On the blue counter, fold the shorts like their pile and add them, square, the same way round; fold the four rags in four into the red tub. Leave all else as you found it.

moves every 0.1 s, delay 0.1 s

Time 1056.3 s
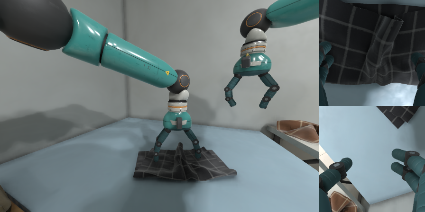C508 R573507340500600500430500571060t500461646i512538647m488538647e618448280 L515551334500600500600500501116t500567646i512434647m488434648e454470297 E495508

L501500502t500493499i500510499m500509499
L501500502t500494500i500511500m500511500
L502500502t500494500i500512500m500511500
Lt500494500i500512500m500512500
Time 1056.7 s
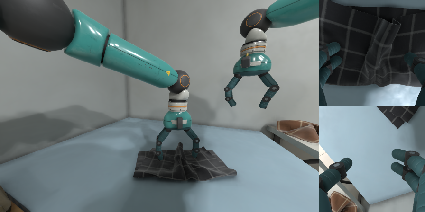C508 R573507340500600500430500571060t500461646i512538647m488538647e618448280 L516551335500600500600500501095t500558646i512447647m488446647e455471297 E495508

L501500502t500493500i500511500m500512500
Lt500492500i500512500m500512500
L501500502t500491500i500505500m500505500
L501499502t500491500i500505500m500505500
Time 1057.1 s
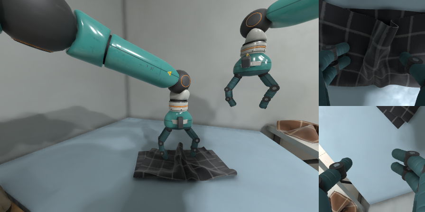C508 R573507340500600500430500571060t500461646i512538647m488538647e618448280 L516551336500600500600500501073t500550646i512460647m488460647e456471297 E495508

L501499502t500491500i500503500m500503500
L501500502t500491500m500503500
L501500502t500495499i500507499m500507499
L501500502t500498500i500501500m500501500
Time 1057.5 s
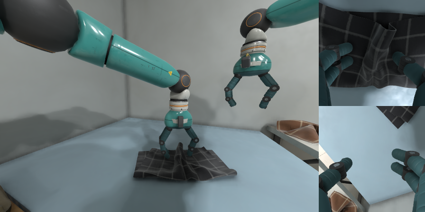C508 R573507340500600500430500571060t500461646i512538647m488538647e618448280 L517551337500600500600500501057t500538646i512465647m488464647e457472297 E495508

L502500502t500499500
L502500502
L501500502
L501499502
